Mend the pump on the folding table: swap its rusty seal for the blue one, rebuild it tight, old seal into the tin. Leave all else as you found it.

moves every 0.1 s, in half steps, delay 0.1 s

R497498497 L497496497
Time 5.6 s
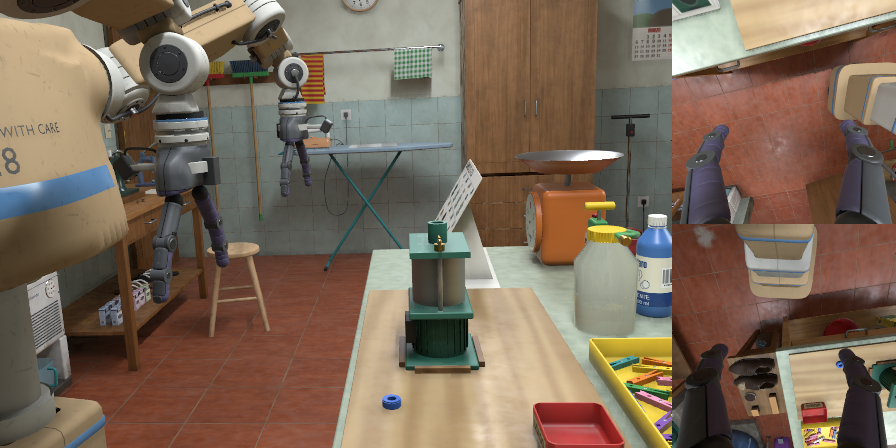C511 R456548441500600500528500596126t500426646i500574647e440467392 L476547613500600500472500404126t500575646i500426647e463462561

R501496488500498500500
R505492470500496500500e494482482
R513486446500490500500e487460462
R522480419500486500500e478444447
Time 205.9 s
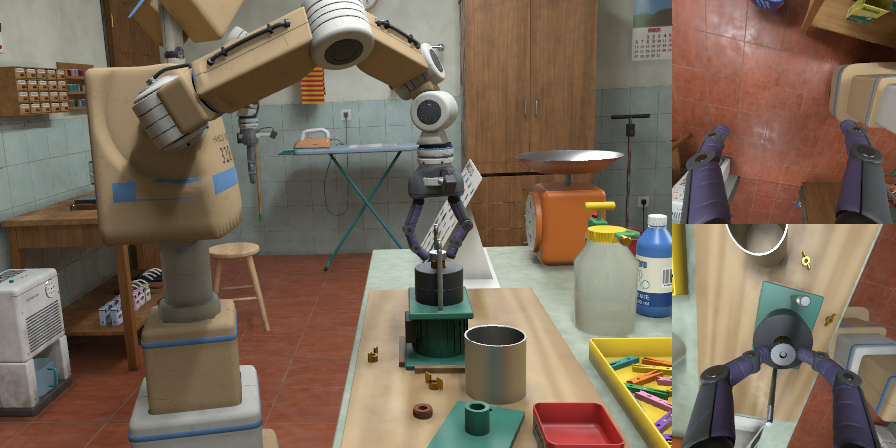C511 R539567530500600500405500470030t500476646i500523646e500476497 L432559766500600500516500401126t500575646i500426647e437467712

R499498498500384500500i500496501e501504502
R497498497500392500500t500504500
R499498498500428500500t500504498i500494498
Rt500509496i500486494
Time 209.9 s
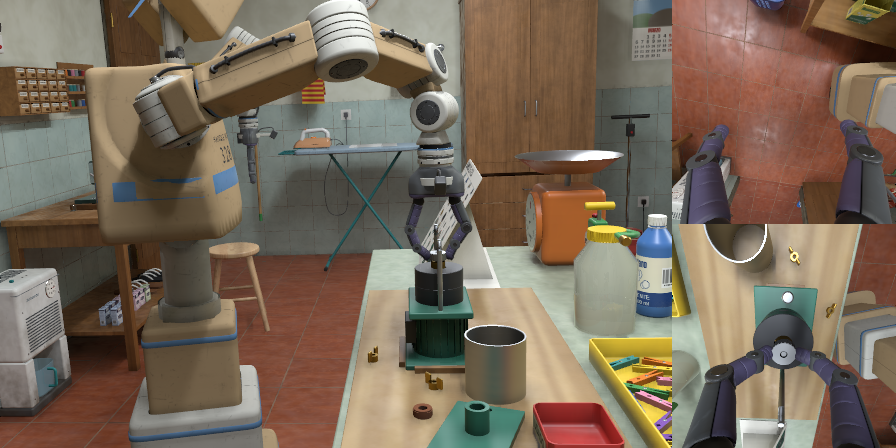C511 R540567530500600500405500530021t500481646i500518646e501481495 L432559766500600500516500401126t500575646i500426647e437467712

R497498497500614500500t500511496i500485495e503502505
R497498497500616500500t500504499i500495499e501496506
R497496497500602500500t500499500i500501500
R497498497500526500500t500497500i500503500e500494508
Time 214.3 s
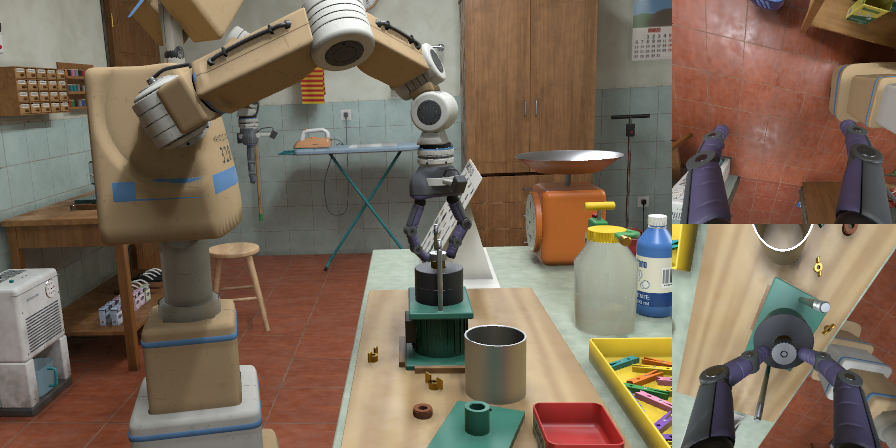C511 R539567530500600500419500442032t500475646i500524646e500477497 L432559766500600500516500401126t500575646i500426647e437467712

R499498498500384500500e501504502
R499498498500434500500t500505500
R499498498500522500500t500503499i500495499
R497498497500588498500t500509497i500486495
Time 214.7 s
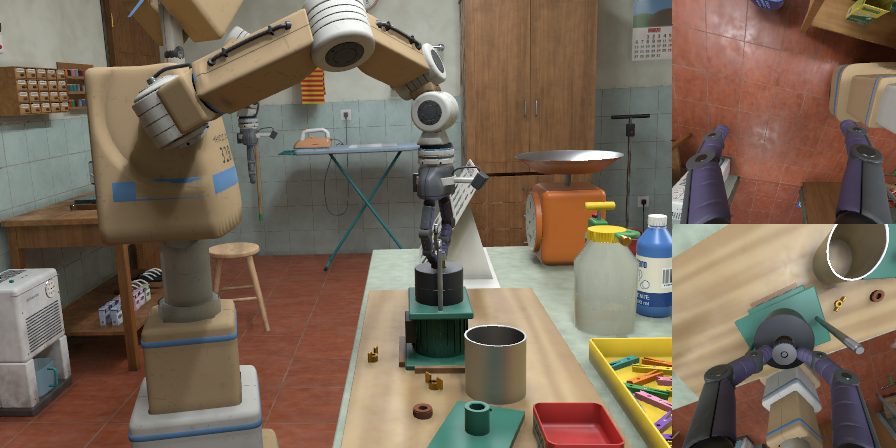C511 R540567530500600500440500420025t500480646i500521647e501478496 L432559767500600500516500401126t500575646i500426647e437467712

R497498497500612498500t500515494i500478491
R497498497500616500500t500515494i500477490e506514501
R499498498500620500500t500517494i500477491
R499498498500616500500i500478491e503506505
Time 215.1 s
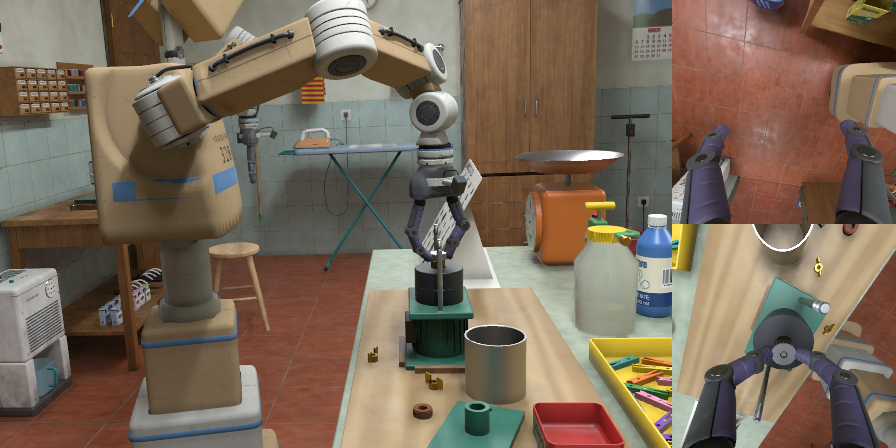C511 R540567530500600500401500489021t500481646i500519646e501481495 L432559766500600500516500401126t500575646i500426647e437467712

R497498497500618500500e501498506
R497498497500616500500t500515494
R497498497500616500500t500514494i500479492e502498509
R497498497500618500500t500507498i500489497
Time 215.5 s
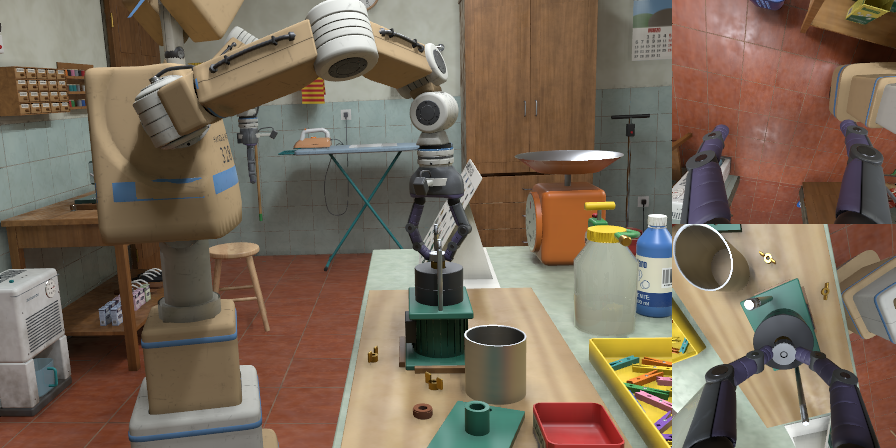C511 R540568530500600500425501566021t500481646i500519646e501481495 L432559766500600500516500401126t500575646i500426647e437467712

R497498497500616500500t500501500i500499500e502498509
R497498497502568500500t500498500i500502500
R497498497500480500500t500496500i500504500
R497498497500412500500
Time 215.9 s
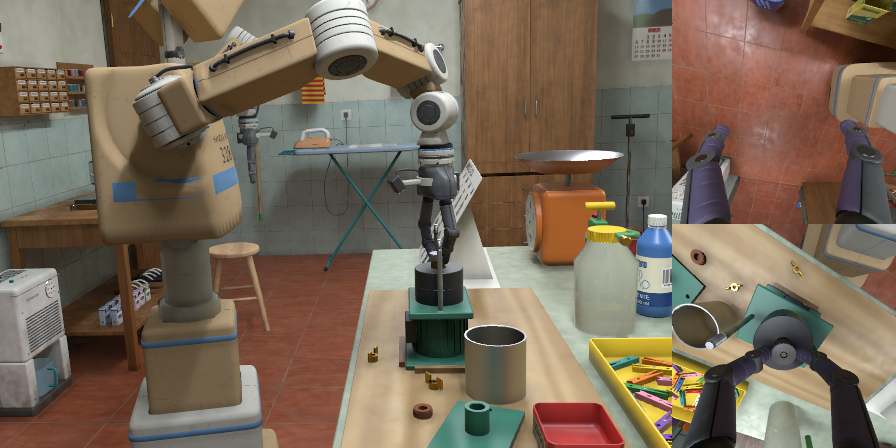C511 R540568530500600500458500591027t500478646i500521646e501480495 L432559766500600500516500401126t500575646i500426647e437467712

R498498500500386500500
R498498500500384500500t500499500
R499498498500384500500i500501500
R499496498502382500500t500499500i500501500e499492506
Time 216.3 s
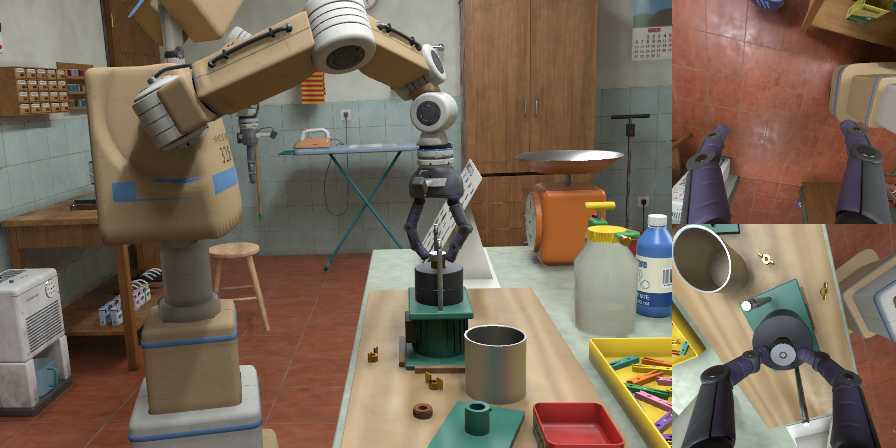C511 R540568530500600499405500531031t500476646i500523646e500477497 L432559767500600500516500401126t500575646i500426647e437467712

R497498497502382500500i500501500e501500502
R497498497500384500500e502506500
R497498497500382500500
R499498498500384500500t500506500i500495500e501504502
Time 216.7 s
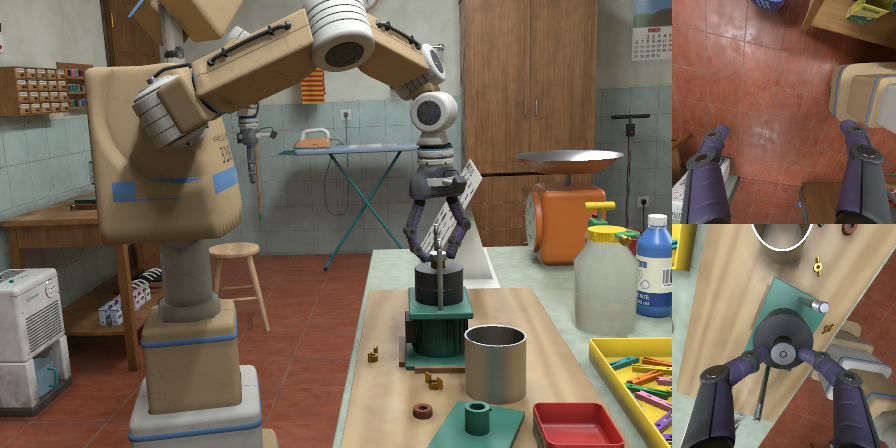C511 R539568530500600500413500451032t500475646i500524646e500477497 L432559766500600500516500401126t500575646i500426647e437467712

R499496498500384498500
R499498498500434500500i500495500
R499498498500522500500t500504498i500494498
R497498497500588500500t500510496i500485495
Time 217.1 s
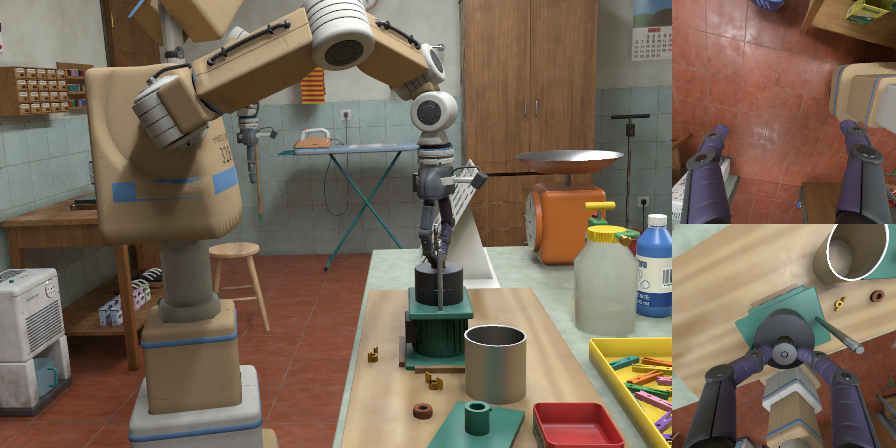C511 R540567530500600500440500420024t500480646i500521647e500477497 L432559767500600500516500401126t500575646i500426647e437467712

R497498497500614498500t500514494i500479491
R499498498500618500500t500515494i500479491e504514499
R499498498500618500500
R497498497500616500500t500516494i500478491e505510503
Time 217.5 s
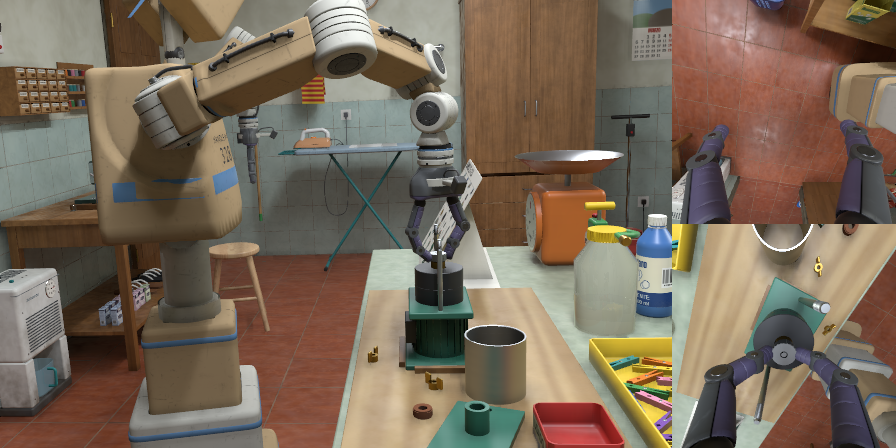C511 R540568530500600500401500489021t500481646i500519646e501480495 L432559766500600500516500401126t500575646i500426647e437467712

R497498497500618500500e501502502
R497498497500614500500
R497498497500616500500e502502507
R497498497500616500500t500508497i500489496e501498506
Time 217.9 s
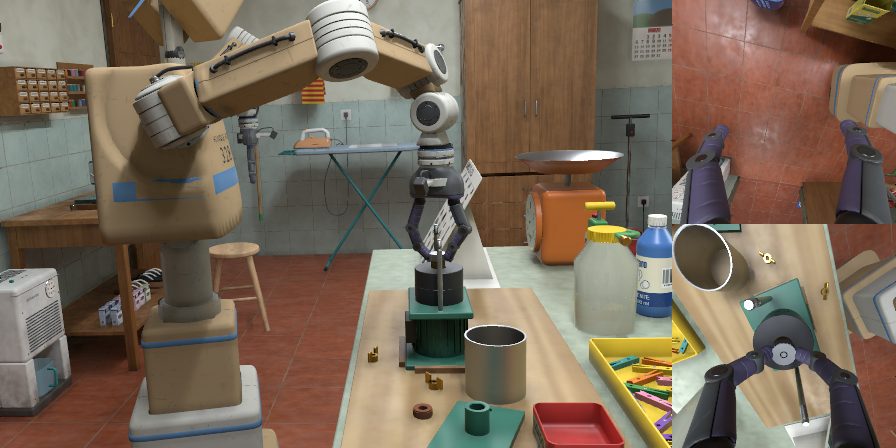C511 R540568530500600500425500566021t500481646i500518646e501481495 L432559766500600500516500401126t500575646i500426647e437467712

R497498497500616500500t500501500i500500501e501496506
R497498497500568500500t500498500i500502500
R497498497500478500500t500496500i500504500e500488510
R496498499500412500500
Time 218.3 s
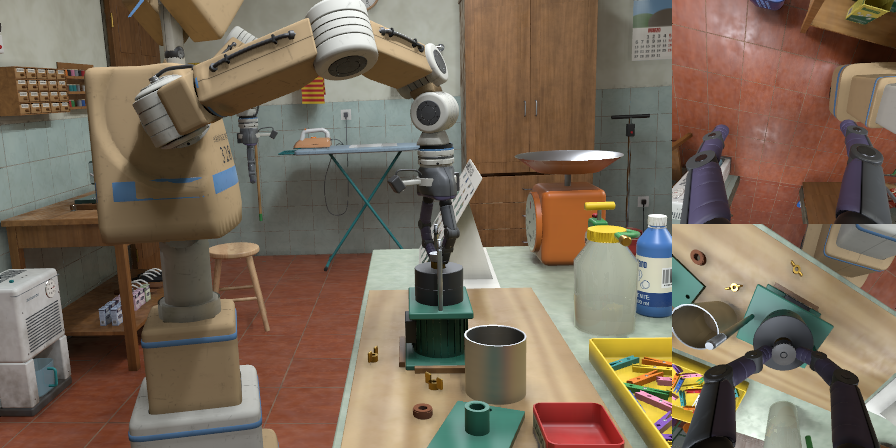C511 R539568530500600499457501590027t500478646i500521646e501480496 L432559766500600500516500401126t500575646i500426647e437467712

R498496500500386500500
R499498498500384500500
R499498498502384500500i500501500
R499498498502384500500t500499500i500501500e502506500
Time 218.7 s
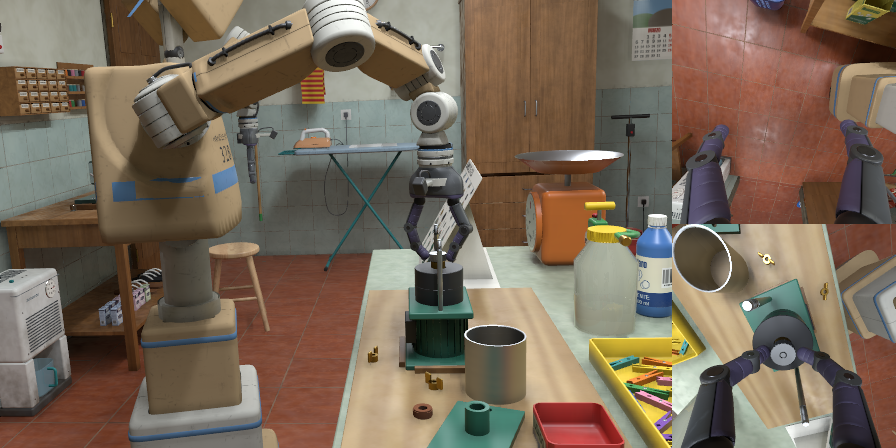C511 R540568530500600500405500530031t500476646i500523646e500476497 L432559767500600500516500401126t500575646i500426647e437467712

R499496498500386500500
R497498497500384500500i500501500e501504502
R499498498500382500500e501502502
R497498497500382500500t500505500i500496500
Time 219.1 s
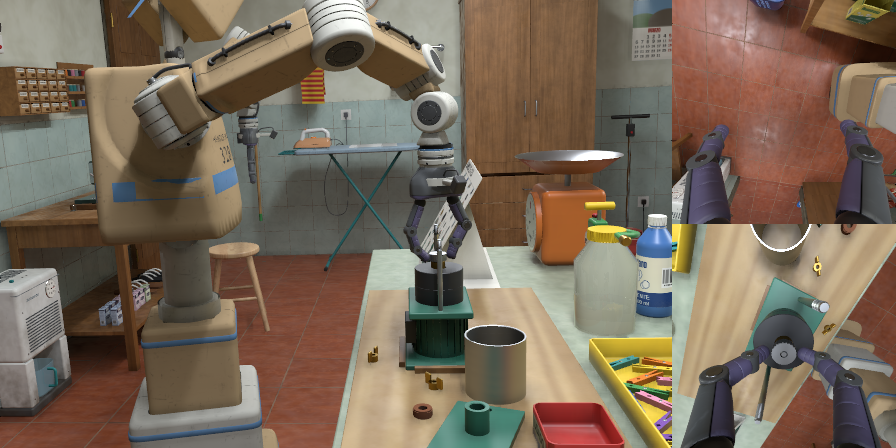C511 R539568530500600500413500451033t500475646i500524646e500477497 L432559766500600500516500401126t500575646i500426647e437467712

R499498498500384500500e501502502
R497498497500410500500t500505500i500496500
R499498498502454500500t500502499i500497499
Rt500508497i500489496
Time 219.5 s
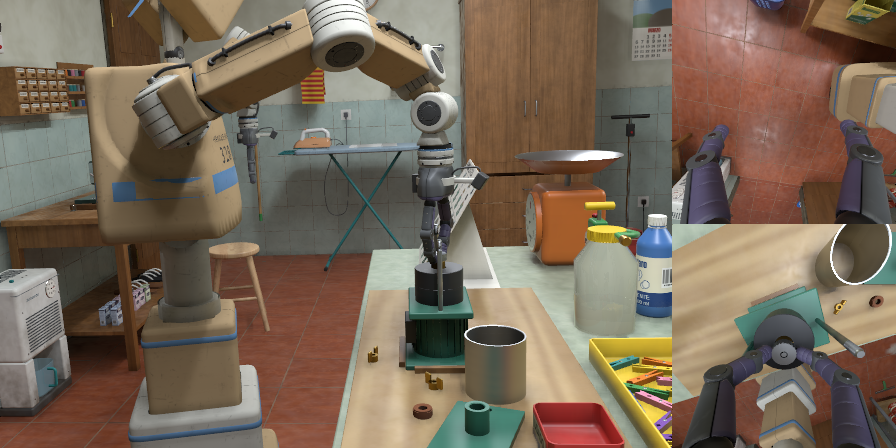C511 R540568530500600500457500409025t500479646i500521646e500477497 L432559766500600500516500401126t500575646i500426647e437467712

Rt500513495i500480492
Rt500510496i500484494
R497498497500524500500t500506498i500491497
R497498497500568500500
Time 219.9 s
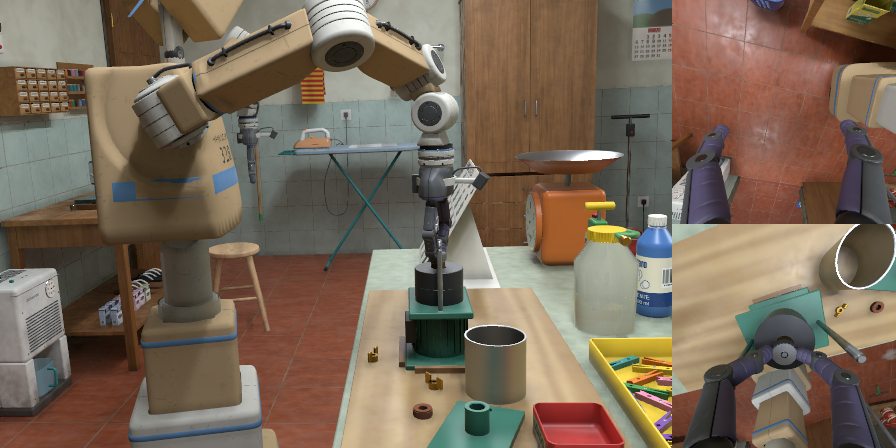C511 R540568530500600500453500412023t500480645i500520646e500477496 L432559766500600500516500401126t500575646i500426647e437467712

R499498498500602500500
R499496498500616500500t500507498i500489497
R497498497498616500500t500509497i500487496e504512501
R497498497498614500500t500510497i500485495
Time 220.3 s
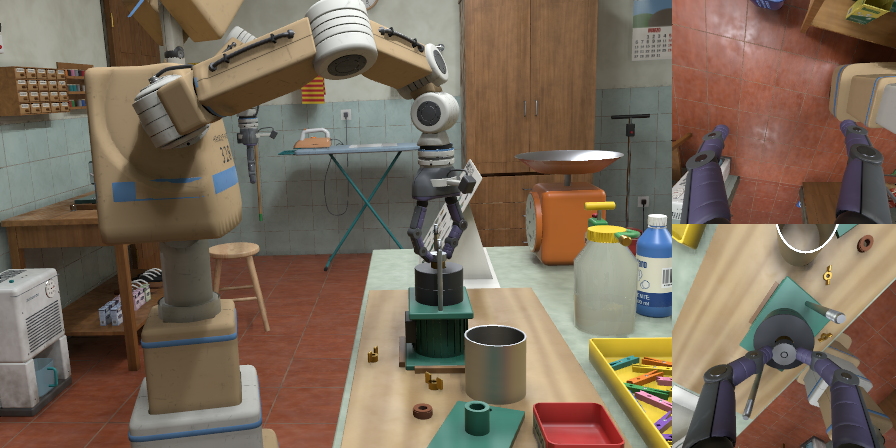C511 R540568530500600500405500470023t500480645i500519646e501481495 L432559766500600500516500401126t500575646i500426647e437467712

R497498497500614500500t500512496i500483494e502500507
R497498497500618500500t500514495i500481492
R497496497500618500500t500515494i500479491e500494508
R497498497500618500500
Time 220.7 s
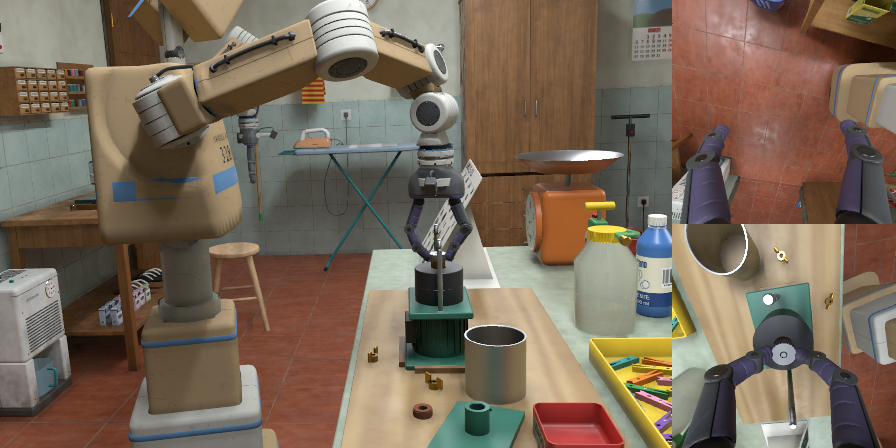C511 R540568530500600500412500548022t500480646i500518646e501481495 L432559766500600500516500401126t500575646i500426647e437467712

R497498497500618500500t500508497i500489496e501498506
R497498497500618500500t500500501i500500501
Rt500498500i500502500
R497498497500482500500t500497500i500503500e500492508
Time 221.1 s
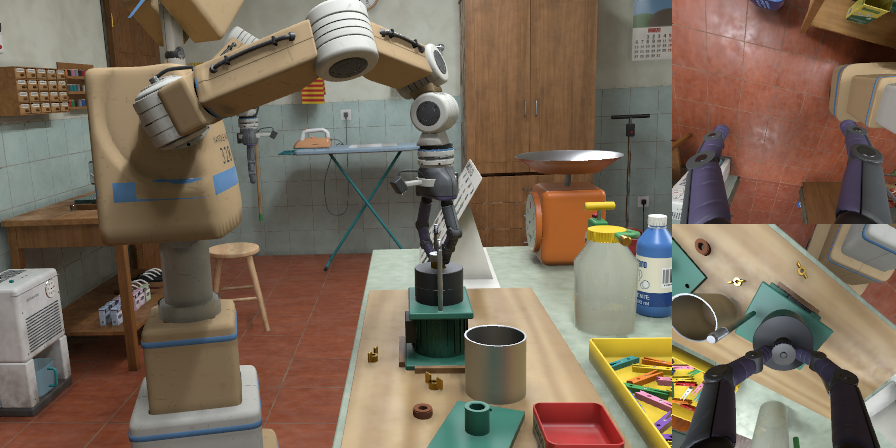C511 R539568530500600499466500594025t500478646i500520646e502481495 L432559766500600500516500401126t500575646i500426647e437467712

R499498498500412500500
R498496500500384500500i500502500
R498498500500382500500t500499500
R499498498502382500500t500499500i500502500
